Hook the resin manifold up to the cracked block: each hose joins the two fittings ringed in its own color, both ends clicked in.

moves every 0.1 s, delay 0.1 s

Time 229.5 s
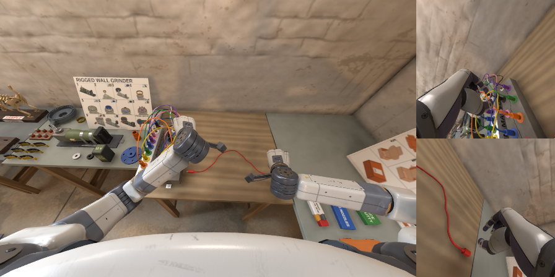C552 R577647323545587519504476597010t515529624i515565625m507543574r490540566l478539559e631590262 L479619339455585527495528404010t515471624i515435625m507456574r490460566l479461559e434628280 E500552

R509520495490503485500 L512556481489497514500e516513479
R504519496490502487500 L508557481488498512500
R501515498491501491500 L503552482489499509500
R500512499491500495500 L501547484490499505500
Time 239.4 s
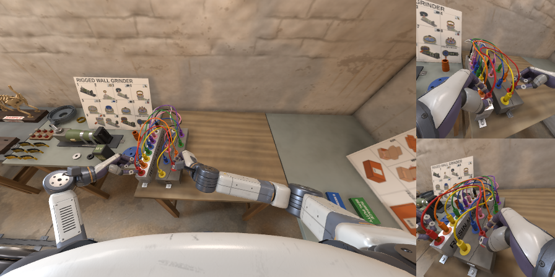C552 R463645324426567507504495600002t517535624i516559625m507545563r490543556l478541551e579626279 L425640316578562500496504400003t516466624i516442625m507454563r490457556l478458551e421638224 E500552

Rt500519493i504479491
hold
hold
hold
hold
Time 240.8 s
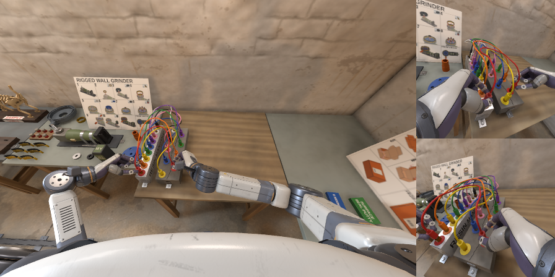C552 R463645324426567506504495600002t517535624i516559625m507545563r490543556l478541551e579626279 L425640316578562500496504400003t516466624i516442625m507454563r490457556l478458551e421638224 E500552

hold
hold
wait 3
R501504501500498500500t499524490i504475488 L500504500499498500500t501475490i504524489
R501506501500496500500t499525489i504473487 L499506499499495500500t501474489i504525488
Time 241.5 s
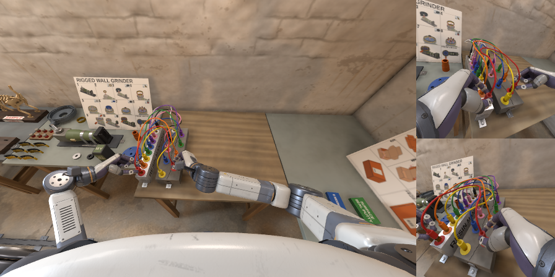C552 R463646323426567506503495600001t517535624i516559625m507545563r490543556l478541551e579626279 L425640316578562500497504400003t516466624i517442625m507454563r490457556l478458551e422638224 E500552

R501508502500492499500 L500507498499492500500t501473489i504525488e506499485
R500508503500491499500i504473487 L500508499500490500500e503497479
R501507503500493499500 L501508500500493501500e502497483
R500507502
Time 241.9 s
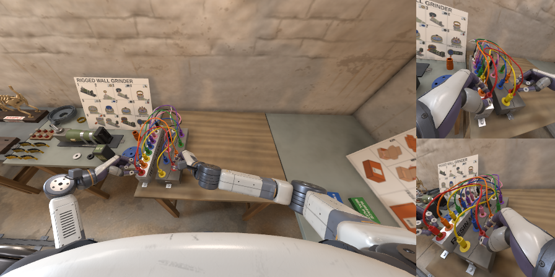C551 R463647324426567499493494600001t517535624i517559625m507545563r490543556l478541551e582623283 L425641316578562509507505400002t516466624i517442625m507455563r490457556l478458551e422637218 E500552

R500507501500504499500 L500507502499504500500
R500505500500509499500 L500506502499509500500
R500504499499510500500 L500506502499510500500
R500504500499507500500e493507493 L500506501499507500500
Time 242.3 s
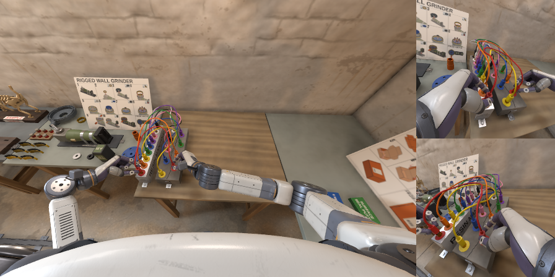C552 R463647324426567505501494600001t516536623i517559626m507545563r490543556l478541551e580626279 L425641316578562502499505400002t517466624i517442625m507455563r490457556l478458551e419636220 E500552

R501504501500504499500
R501504501500502499500 L501506501499502501500
hold
hold
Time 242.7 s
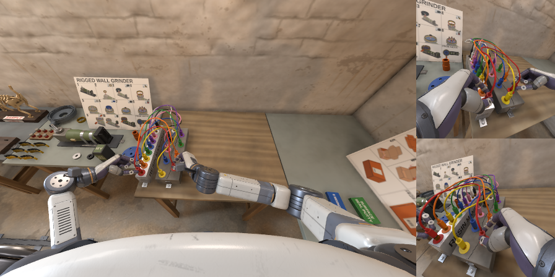C552 R463647324426567507504494600001t516536623i517559626m507545563r490543556l478541551e579627278 L425641316578562500496505400002t517466624i517442625m507455563r490457556l478458551e417636221 E500552

hold
R500504502 L501504500
R499503502 L501502500t500480493i502520492
R500502501 Lt500493498i501507498
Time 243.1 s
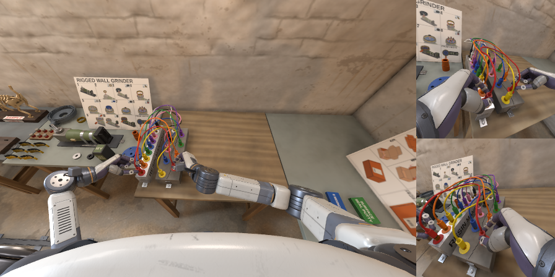C552 R463647324426567507504494600001t516535623i517559625m507545563r490543556l478541551e579627278 L425641316578562499496505400002t516466624i516442625m507455563r490457556l478458551e417636221 E500552

R500500501 L500502501t501501500i501499500
L500502500499500500500t501503500i501497500
R501500501t500518493i503478490 L500501500
Rt500506498i501492497 L501498500i500499500
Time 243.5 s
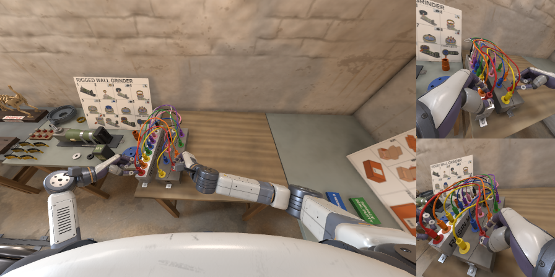C552 R464647323427567507504495600001t516535623i518559626m507545563r490543556l478541551e579627278 L425641316578562499496504400007t517468624i517439625m507455563r490457556l478458551e418636221 E500552

R502499501t500499500i499501500 L500495501
Rt499497500i496504500 L500492501
R501500500t499497500i498504500 L500490500t499500500i499500500m500501504r500500503l500501501
Rt500498500 L501492500t499501500i499499500m500502507r500501504l501502505
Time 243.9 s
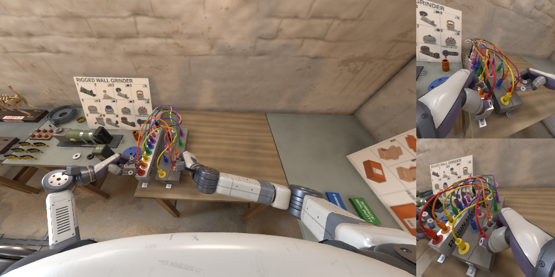C552 R464647323427568507505494600006t516532624i517562626m507545563r490543556l478541551e579627278 L425638316578562499496504400007t517469624i517439625m507455564r490457556l478459551e417636221 E500552

L500495500i499499500m500502507r500503505l500501504
Rt500499500m500499505r500499502l500499503 Lt499501500i499499500m500502504r500502506l500501503
Ri499501500m500498507r500498506 Li499499500m500501503r500500504l500500502
Rt499499501m499499508r500499504l501497504 Lm499500502r500499503
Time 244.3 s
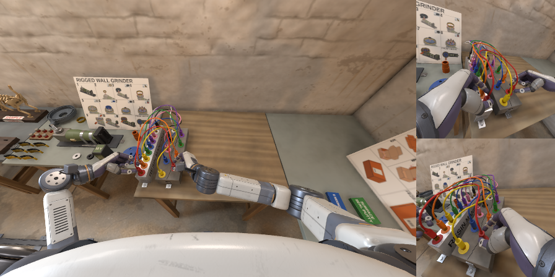C552 R464647323427567507505494600008t516531624i516564626m507543568r490541559l478540554e579627278 L425637316578562499496504400007t516470624i516437625m507458571r490459564l478460556e416635221 E500552

R500500500t499499501r500499503l501499504 Lm499500502r500500502l501500502
Rm499501504r500498504l500500503 Lm500500502
Rm500500502l500500503 Lt499496500i500504500m500499503r500501502l501501503
Rm500500502 L501501500m500499502
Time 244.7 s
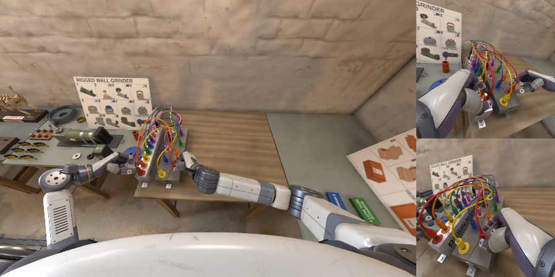C552 R464647323427567507504494600009t515530625i515565626m506543573r490539564l478539558e579627278 L425637316578562499496504400005t515468624i515438625m506457574r490460566l479461559e416635221 E500552

Rr500500502l500500502 Li500505500
Lt500496500i501505500
Rm500501501 Li500505500
Rr500501501l501500501 Lt500497500i500505500
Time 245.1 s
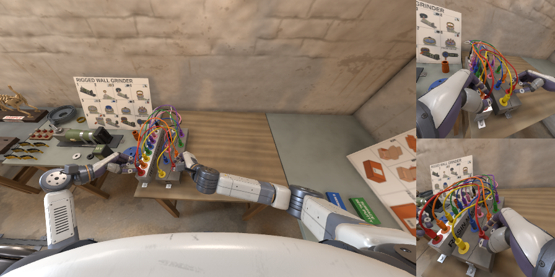C552 R464647323427567507504494600009t515529625i515565626m506543574r490540565l478539559e579627278 L425637316578562499496504400000t515464624i516443626m506457574r490460566l479461560e416635221 E500552

Lt500496500i500504500
Lt501497499i501504498r500500499
Lt501493498i502508497m500500497r500500497l500500498
Lt501488496i502513495
